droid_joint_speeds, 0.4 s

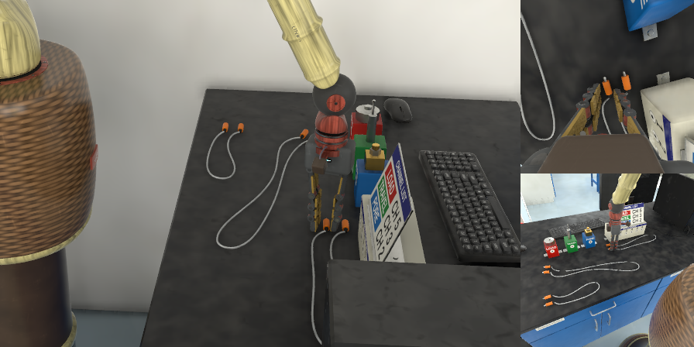R joints -1 51 34 67 0 27 -73, 664 14 27, 0 0 -100, 96 -26 0, 26. Torso joints 407. Base. Camera 544 -1491 964, -1 87 -48, 100 2 2

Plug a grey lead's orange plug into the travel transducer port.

[0.00, 0.02, 0.00, -0.01, -0.01, 0.00, 0.00, 1.00, 0.000, 0.000, 0.000, 0.000]
